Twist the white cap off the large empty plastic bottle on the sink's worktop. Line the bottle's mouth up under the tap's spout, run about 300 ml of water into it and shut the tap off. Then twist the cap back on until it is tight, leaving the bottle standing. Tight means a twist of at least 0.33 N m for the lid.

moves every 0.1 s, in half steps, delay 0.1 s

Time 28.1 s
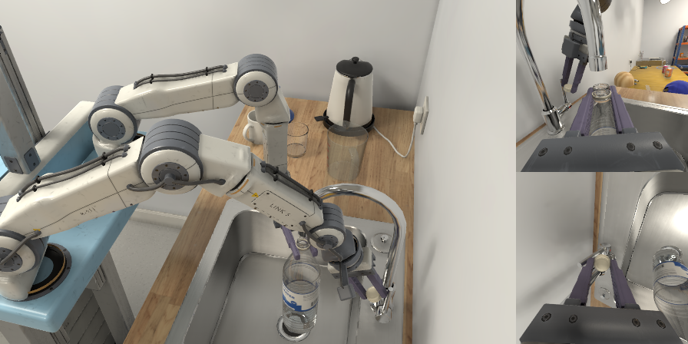C540 R556706393546589504413544523030e467607388 L522697413523500403403499477028e498625475

hold
hold
hold
hold
hold
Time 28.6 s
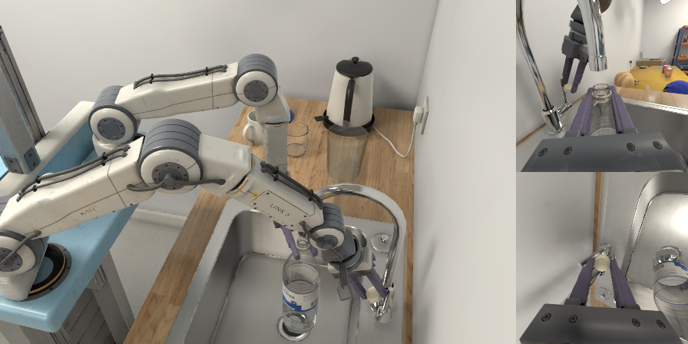C540 R556706393546589504413544523030e467607388 L522697413523500403403499477028e498624475

hold
R496496499 L494500499
R484490499 L486500501
R458480502498494500500 L472498502
R433468503496488503500 L458498502
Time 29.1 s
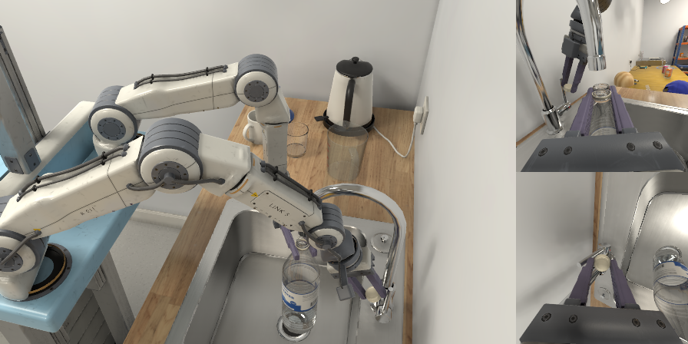C540 R556706393546588504413544523030e467606388 L522697413523500403403499477028e498625475

R419462502493474505500 L438498504
R414460499490464510500 L424500505
R414458497488456513500 L407500504
R414458497488454513500 L399498506500502500500
R416460496488452513500 L399500506
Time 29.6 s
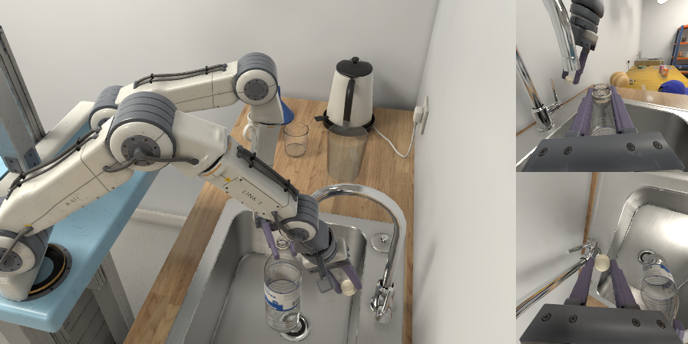C540 R541698393542590507409542505030e458593387 L509697414523500403403500477028e497624475

R416460496486452513500 L403500505
R418462498486452513500 L417498504500500500500
R417462502486452513500 L431498503
R420466508488452513500 L451498501
R421468514488452513500 L467500500
